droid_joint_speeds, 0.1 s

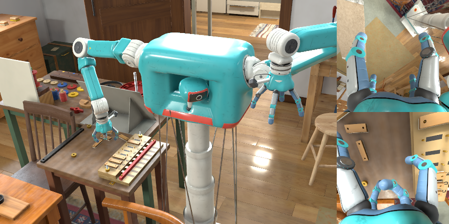R joints -32 86 -35 128 40 -54 15, 62 -475 97, -14 -9 -98, 82 55 -17, 71, tips 0 -102 103, 43 0 123, 0 -17 79, -43 0 124. L joints 14 123 14 123 -48 94 -51, 269 379 559, 0 0 -100, 1 -100 0, 126, tips 0 73 123, 73 0 123, 0 -73 123, -73 0 123. Torso joints 631. Base. Camera 1318 573 1162, -76 -41 -50, -45 89 -6

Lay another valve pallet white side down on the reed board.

[-0.33, 0.48, -0.29, -0.32, -0.68, 0.93, -1.11, 0.44, 0.000, 0.000, 0.000, 0.000, 0.000, 0.000, 0.000, 0.000, 0.000, 0.000, 0.000, 0.000, 0.00, 0.00, 0.00, 0.00, 0.00, 0.00, 0.00, 0.00, 0.000, 0.000, 0.000, 0.000, 0.000, 0.000, 0.000, 0.000, 0.000, 0.000, 0.000, 0.000, 0.000, 0.000, 0.000, 0.00]
